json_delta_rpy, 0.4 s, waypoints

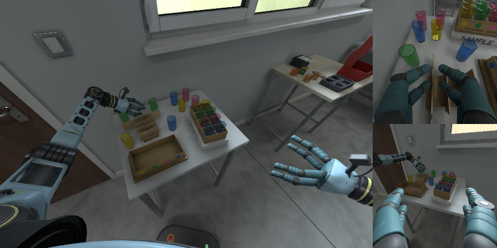R 371 -247 264, 57 79 -22, 81 -59 -2, 112, tips 19 -66 131, 19 66 131, -19 66 131, -19 -66 131. L 638 353 120, 48 -58 -66, -77 -64 1, 14, tips 19 14 131, 19 -16 131, -19 -16 131, -19 16 131. Base. Camera 131 13 628, 65 11 -75, 16 -99 0

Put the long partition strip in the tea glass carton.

{"right": {"position": {"x": -1.0, "y": 0.0, "z": 0.3}, "rotation": {"roll": 0.1, "pitch": -0.1, "yaw": 0.1}}, "left": {"position": {"x": 6.2, "y": -0.5, "z": -12.9}, "rotation": {"roll": 1.2, "pitch": 0.5, "yaw": 0.2}, "grip": 0.06, "thumb": {"thumb_x": 0.0, "thumb_y": 0.0, "thumb_z": 0.7}, "index": {"index_x": 0.0, "index_y": 1.9, "index_z": 0.2}, "middle": {"middle_x": 0.0, "middle_y": 2.0, "middle_z": 0.2}, "ring": {"ring_x": 0.0, "ring_y": -1.9, "ring_z": 0.2}}, "base": {"forward": -0.2, "left": -0.1, "turn_left": 0.0}}
